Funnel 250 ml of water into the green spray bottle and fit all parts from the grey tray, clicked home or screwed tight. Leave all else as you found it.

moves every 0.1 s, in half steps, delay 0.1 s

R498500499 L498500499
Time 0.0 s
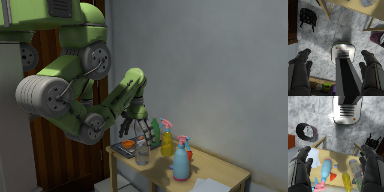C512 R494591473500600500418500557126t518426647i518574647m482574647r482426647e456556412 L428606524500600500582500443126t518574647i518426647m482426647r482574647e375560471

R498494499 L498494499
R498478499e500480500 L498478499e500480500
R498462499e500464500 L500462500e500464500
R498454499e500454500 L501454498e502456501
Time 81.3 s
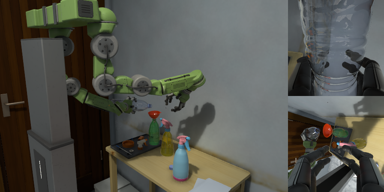C512 R542582573457571555565567464032t518476647i518524647m482524646r482476647e496541514 L481600644533515593501401516042t518532645i518474645m482474644r482525644e394553572

hold
hold
hold
hold
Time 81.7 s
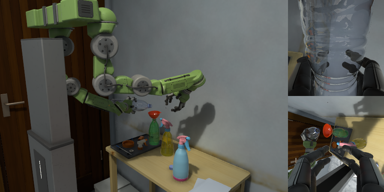C512 R542582573457571555565567464032t518476647i518524647m482524646r482476647e496541514 L481600644533515593501401516042t518532645i518474645m482474644r482525644e394553572

hold
hold
hold
hold
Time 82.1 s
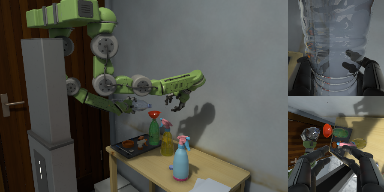C512 R542582573457571555565567464032t518476647i518524647m482524646r482476647e496541514 L481600644533515593501401516042t518532645i518474645m482474644r482525644e394553572

hold
hold
hold
hold
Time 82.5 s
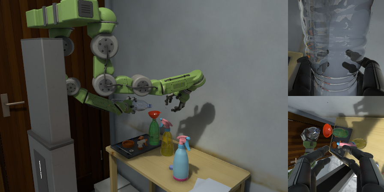C512 R542582573457571555565567464032t518476647i518524647m482524646r482476647e496541514 L481600644533515593501401516042t518532645i518474645m482474644r482525644e394553572

hold
hold
hold
hold
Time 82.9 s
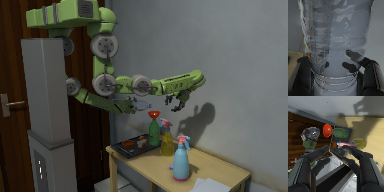C512 R542582573457571555565567464032t518476647i518524647m482524646r482476647e496541514 L481600644533515593501401516042t518532645i518474645m482474644r482525644e394553572

hold
hold
hold
hold
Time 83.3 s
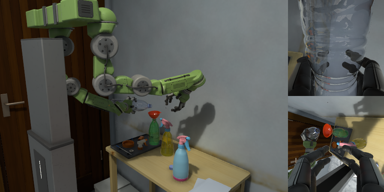C512 R542582573457571555565567464032t518476647i518524647m482524646r482476647e496541514 L481600644533515593501401516042t518532645i518474645m482474644r482525644e394553572

hold
hold
hold
hold
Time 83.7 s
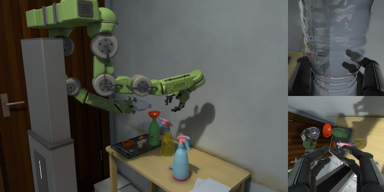C512 R542582573457571555565567464032t518476647i518524647m482524646r482476647e496541514 L481600644533515593501401516042t518532645i518474645m482474644r482525644e394553572

hold
hold
hold
hold
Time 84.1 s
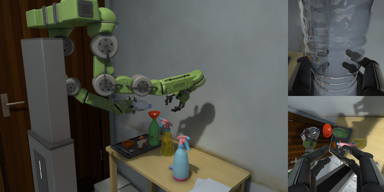C512 R542582573457571555565567464032t518476647i518524647m482524646r482476647e496541514 L481600644533515593501401516042t518532645i518474645m482474644r482525644e394553572

hold
hold
hold
hold
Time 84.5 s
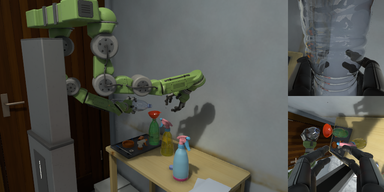C512 R542582573457571555565567464032t518476647i518524647m482524646r482476647e496541514 L481600644533515593501401516042t518532645i518474645m482474644r482525644e394553572

hold
hold
hold
hold
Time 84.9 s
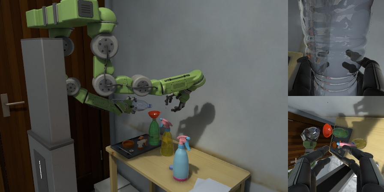C512 R542582573457571555565567464032t518476647i518524647m482524646r482476647e496541514 L481600644533515593501401516042t518532645i518474645m482474644r482525644e394553572

hold
hold
hold
hold
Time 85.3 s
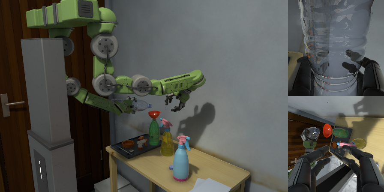C512 R542582573457571555565567464032t518476647i518524647m482524646r482476647e496541514 L481600644533515593501401516042t518532645i518474645m482474644r482525644e394553572

hold
hold
L496504500497500494500
L492510502494500485500t500482496i500526492m500516496r500486496
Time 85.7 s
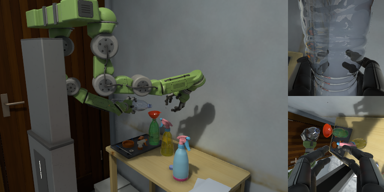C512 R542582573457571555565567464032t518476647i518524647m482524646r482476647e496541514 L481600644533515593500401516042t518532645i518474645m482474644r482525644e394553572

L489512503493502480500t500483497i500525493m500515497r500487497
L489514503491502479500t500484497i500524493m500514497r500488497
L490518501489500475500i500524494m500514498r500489498
L490522501487500474500t500485497i500523494m500513498
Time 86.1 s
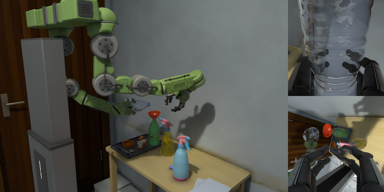C512 R542582573457571555565567464032t518476647i518524647m482524646r482476647e496541514 L479604645536515592485404522043t519532645i518473646m482474644r482525644e392555572

L492522498486502472500r500490498
L495522488485504473500
L501516469483508477500
L509506448481512480500
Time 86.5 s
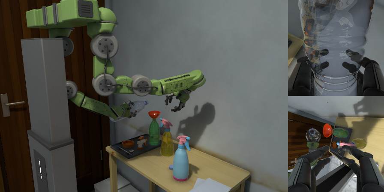C512 R542582573457571555565567464032t518476647i518524647m482524646r482476647e496541514 L479609643541517590465412532043t519532646i518473646m482474644r482526645e389558571

L515498428480516482500
L519494417479520484500
L519492412479522484500
L519494412479522484500
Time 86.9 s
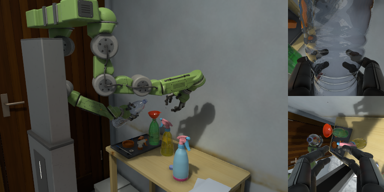C512 R542582573457571555565567464032t518476647i518524647m482524646r482476647e496541514 L483609628555523581458424550043t519532646i518473646m482474644r482526645e383556570

L517494411481522485500
L516494410481522485500
L513494411478522486500e479490509
L511496410478522486500e483490511
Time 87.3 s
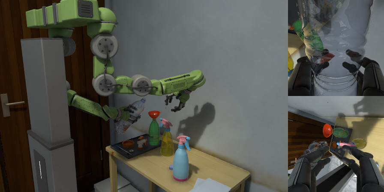C512 R542582573456571555565567464032t518476647i518524647m482524646r482476647e496541514 L487608609569526568458438566043t519532646i518473646m482474644r482526645e377555571

L509494409478524486500e483494514
L508496408478524486500e487498516
L510496412480524487500
L515498415480524487500
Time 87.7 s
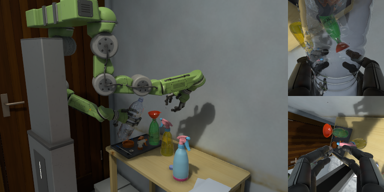C512 R542582573457571555565567464032t518476647i518524647m482524646r482476647e496541514 L490608589582527551463455582043t519532646i518473646m482474644r482526645e373554573

L521498420479524484500
L524498424479524484500
L528498429478524486500
L532498431479524484500
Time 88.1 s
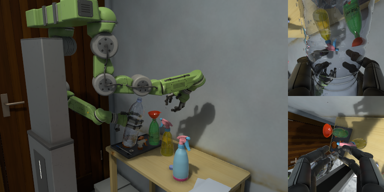C512 R542582573457572555565567464032t518476647i518524647m482524646r482476647e496541514 L495608573592522533473473592043t519532646i518473646m482474644r482526645e373557575

L533500432479524484500
L534502434481524485500
L536510440481522485500
Re502498501 L532522447482520488500e533534486
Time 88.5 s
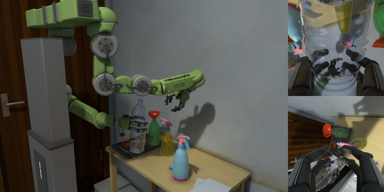C512 R542582573457572555565567464032t518476647i518524647m482524646r482476647e496541514 L503608558598514515486490598043t519533646i518473646m482474644r482526645e377563574

L519538465489514491500
L506550485
L499544497
L497532501
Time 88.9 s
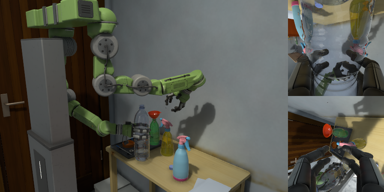C512 R542582573457571555565567464032t518476647i518524647m482524646r482476647e496541514 L507617552599509507493497600043t519533646i518473646m482474644r482526645e383570572

L497520501
L497516501
hold
hold
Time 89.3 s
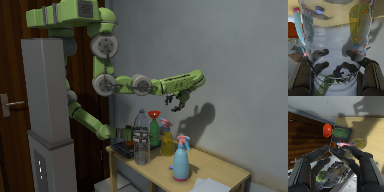C512 R542582573457571555565567464032t518476647i518524647m482524646r482476647e496541514 L507621552599509507493497600043t519533646i518473646m482474644r482526645e385572571

hold
hold
hold
hold
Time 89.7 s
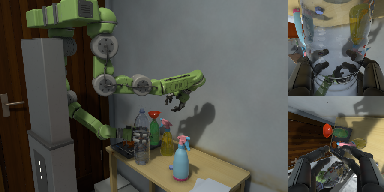C512 R542582573457571555565567464032t518476647i518524647m482524646r482476647e496541514 L507621552599510507494497600043t519533646i518473646m482474644r482526645e385572571

L498498499500500500500
hold
hold
hold
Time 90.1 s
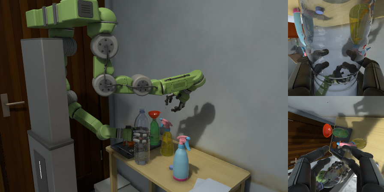C512 R542582573457571555565567464032t518476647i518524647m482524646r482476647e496541514 L507621552599509507494497600043t519533646i518474646m482474644r482526645e385572571

hold
R493504517496500500500 Lt500487498i500519495m500511498r500492498
R489512540488500500500 L497500501t500495500i500508499m500504500r500496500
R482520565486498501500 Lt500501500i500500501m500499500r500500501
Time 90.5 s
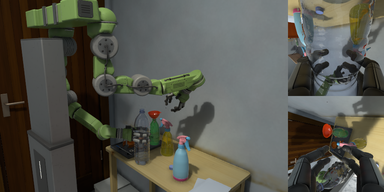C512 R542583575456573553565566463032t518476647i518524647m482524646r482476647e496541515 L507621552599509507494497600044t519533646i518473646m482473644r482526645e385572571

R477524583486498501500 L497502501498500499500i500499500m500499500r500501500
R470526591491498504500 Lt500500499i500499500m500499500r500501500
R467526592497496505500 Lt500500499i500500499r500501499
R470532586496494507500 Lt500502500i500497499m500497500r500503500
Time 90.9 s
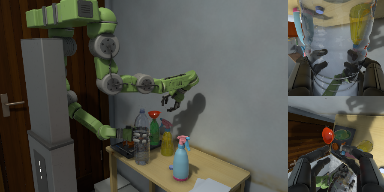C512 R537589592453576545564565459032t518476647i518524647m482524646r482476647e499541524 L507621552599509507493498600051t519537646i518470647m482469644r482530645e385572571

R473536577492494507500 Lt500509501i500486500m500488502r500513501
R481532558490496506500 Lt500517501i500477500m500479502r500521502
R488524539493496505500 Lt500521500i500476500m500473501r500528500
R492512518 Lt500518500i500481500m500478500r500530498
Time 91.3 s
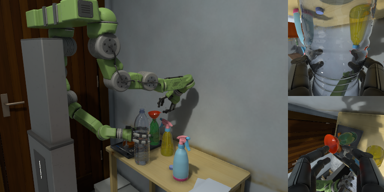C512 R532596607446575538562566457032t518476647i518524647m482524646r482476647e503539535 L507622552599509507493498600081t519550647i518453647m482454647r482547647e385572571

R495502504 Lt500515500i500485500m500485500r500529495
Lt500507500i500491500m500493500r500521495
Lt500501500m500498500r500503500
Lr500490503
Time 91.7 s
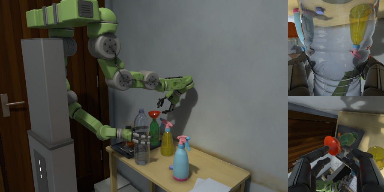C512 R531597608446575538562566457032t518476647i518524647m482524646r482476647e505539538 L507622552599509507494498600116t519567647i518436647m482435647r482579642e385572571

Lr500487504
Lr500490503
Lr500493502
Lr500495501
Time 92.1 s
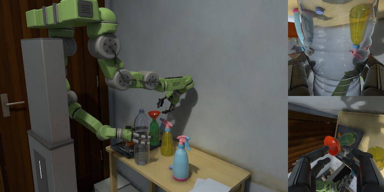C512 R531597608446575538562566457032t518476647i518524647m482524646r482476647e505539538 L507622552599509507494498600115t519566647i518435647m482435647r482566646e385572571

hold
hold
Re500510500 L494498499e500498500
L476498498e488490505
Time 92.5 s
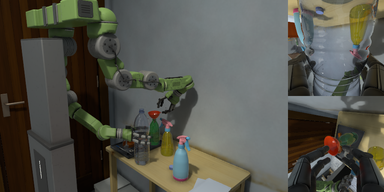C512 R531597608446575538562566457032t518476647i518524647m482524646r482476647e505539538 L507622552599509507494498600114t519565647i518435647m482435647r482563647e385572571

L454500497r500501500e470492513
L436500496r500502500
L427500496
L423496494501500498500
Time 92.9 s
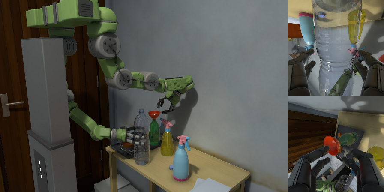C512 R531597608446575538562566458032t518476647i518524647m482524646r482476647e505540538 L497622552599510507493498600115t519565647i518435647m482435647r482564647e379571574

L423498494
L425500495
L427500503503500504500
L440504530514494519500
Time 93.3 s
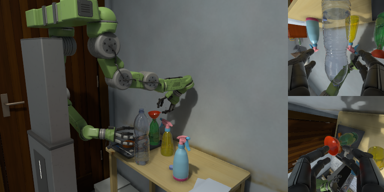C512 R531597608446575538562566457032t518476647i518524647m482524646r482476647e505540538 L481622551599510507493497600115t519566647i518435647m482435647r482565647e371568582

L456506558527490533500
L468508574533488544500
L475506578534488546500e454462493
L479506575534488546500e460478485
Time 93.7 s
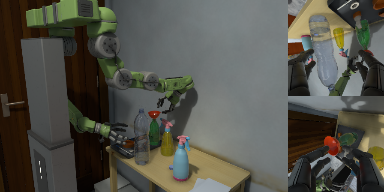C512 R531597608446575538562566457032t518476647i518524647m482524646r482476647e505540538 L472624564593533518490476597115t519566647i518435647m482435647r482565647e362560588

L481506574536488547500e471490475
L481508576537488548500e485498469
L482510577536486550500e500504463
Re502498501 L482512582534488551500e510516462
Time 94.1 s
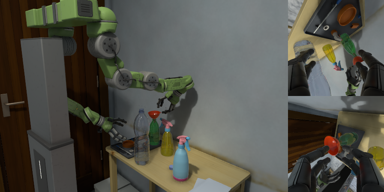C512 R531597608446575538562566457032t518476647i518524647m482524646r482476647e505540538 L467626580575555536495450587115t519566647i518435647m482435647r482565647e355557583

L485512585533490552500
L490510593529492555500
L495510600523496557500
L504512608515500559500
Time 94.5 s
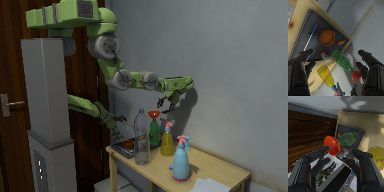C512 R531597608446575538562566457032t518476647i518524647m482524646r482476647e505539538 L464629600549570552513435575115t519566647i518435647m482435647r482565647e359558574

L511512612507502561500
L520508612500506562500
L523504611492510560500
L522494604480518548500
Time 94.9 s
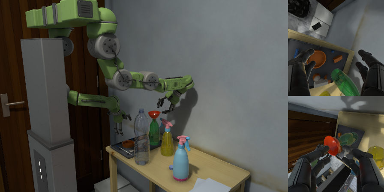C512 R531597608446575538562566457032t518476647i518524647m482524646r482476647e505539538 L466632622519583553543445572115t519566647i518435647m482435647r482565647e379560568

L518484590469526535500
L515472568460532519500
L510466547455532507500
L509468533461528501500
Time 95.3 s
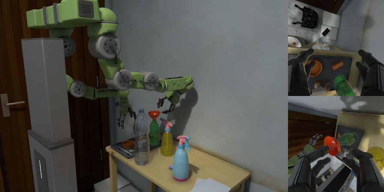C512 R532597608446575538562566457032t518476647i518524647m482524646r482476647e504540538 L469629639508596528566474570115t519566647i518435647m482435647r482565647e399557578

L506476522469520499500
L503486511482512499500
L501494503494504499500
hold
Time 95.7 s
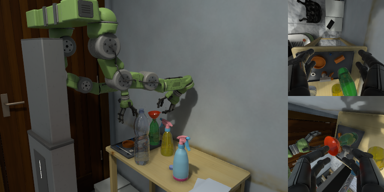C512 R531597608446575538562566457032t518476647i518524647m482524646r482476647e504540538 L471625643511599508575487565115t519566647i518435647m482435647r482565647e406553587

hold
hold
hold
R489512503 Le504490505
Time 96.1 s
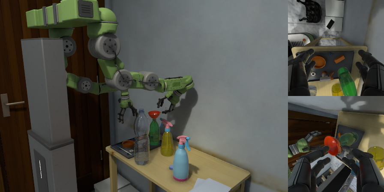C512 R531597608446575538562566457032t518476647i518524647m482524646r482476647e504540538 L471625642511599509575486565115t519566647i518435647m482435647r482565647e406553587

R480524507
R474530510
R471532511498502499500
R475528511
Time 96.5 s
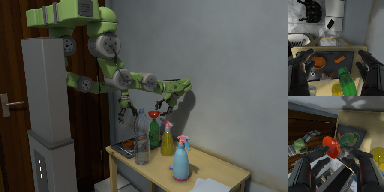C512 R528602610446575537562566457032t518476647i518524647m482524646r482476647e503541538 L471626642511599509575486565115t519566647i518435647m482435647r482565647e406552587

R478522511
R483516509
R490512506
R495506502
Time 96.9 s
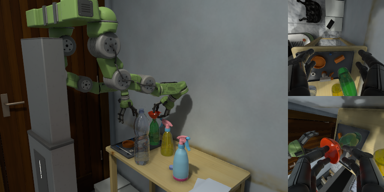C512 R524607612446576537562565456032t518476647i518524647m482524646r482476647e500544539 L471625642511599509575486565115t519566647i518435647m482435647r482565647e406552587

hold
hold
hold
hold
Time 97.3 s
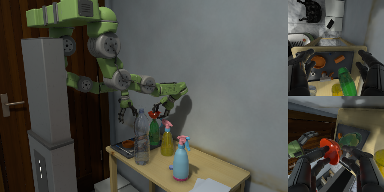C512 R523608613446576537562565456032t518476647i518524647m482524646r482476647e500544539 L471625642511599509575486565115t519566647i518435647m482435647r482565647e406552587

Rt500503500i500497500m500497500r500503500
Rt500506500i500494500m500495500r500505500
Rr500505500
Rt500506500i500494500m500495500r500505500
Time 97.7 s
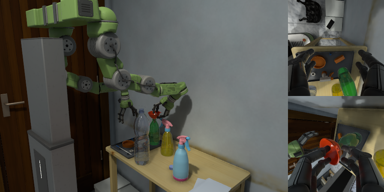C512 R523608613446576537562565456024t518480647i518521647m482521647r482479647e500545539 L471625642511599509575486565115t519566647i518435647m482435647r482565647e406552587

Rt500506500i500494500m500495500r500505500
Rt500506500i500494500m500495500r500505500
Rt500506500i500494500m500495500r500505500
Rt500506500i500494500m500495500r500505500
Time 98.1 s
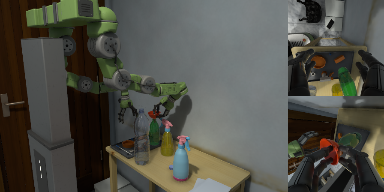C512 R523608613446576537562565456010t518487647i518514647m482515647r482485647e500544539 L471625642511599509575486565115t519566647i518435647m482435647r482565647e406552587

Rt500505500i500494500m500495500r500505500
Rt501506500i500494500m500495500r500505500
Rt501501500i500499499m500495500r500506500
Rm500495500r500501500
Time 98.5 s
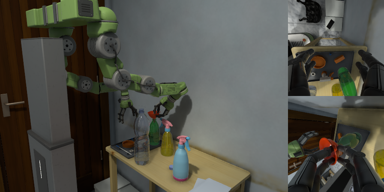C512 R524608613446576537562565456003t518492648i518511648m482510647r482490647e500545539 L471625642511599509575486565115t519566647i518435647m482435647r482565647e406552587

Rt500506497i500490496m500494497r500506497
Rt500511495i500483493m500488494r500512494
Rt500514494i500479491m500484492r500519491
Rr500517491
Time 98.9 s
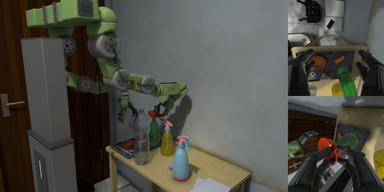C512 R524608613446576537562565456000t518493647i518509647m482508646r482491647e500544539 L471625642511599509575486565115t519566647i518435647m482435647r482565647e406552587

Rt500513494r500516492
Ri500481491m500485492
Rr500515493
R497494498
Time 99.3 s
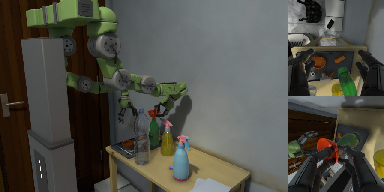C512 R524608613447576537562565456000t518494647i518509647m482508646r482492646e500544539 L471625642511599509575486565115t519566647i518435647m482435647r482565647e406552587

R497480498
R498462499
R498450499
R502448497
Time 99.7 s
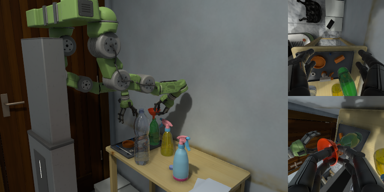C512 R524603613447576538562565456000t518494647i518509647m482508646r482492646e500543538 L471626642511599509575486565115t519566647i518435647m482435647r482565647e406552587

R519458483491508495500
R542470466482518488500
R565486449475526479500
R580502439470532476500
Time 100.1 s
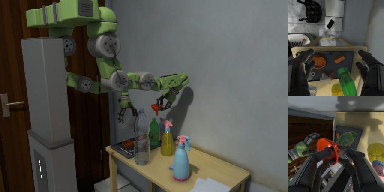C512 R530595608455582535562557446000t518494647i518509647m482508646r482492646e499540537 L471626642511599509575486565115t519566647i518435647m482435647r482565647e406552587

R584516435468534475500
R584524435470536476500
R581536437472534480500
R576546437476532482500
